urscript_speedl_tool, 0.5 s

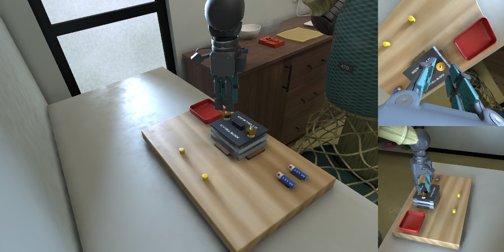R 65 354 580, 0 100 0, 40 0 92, 34. Camera 504, -7 60 80, 99 11 0

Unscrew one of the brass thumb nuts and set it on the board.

speedl(in_tool([0.001, -0.001, 0.054, 0.00, -0.01, 0.64]), a=5)
rq_move(255)
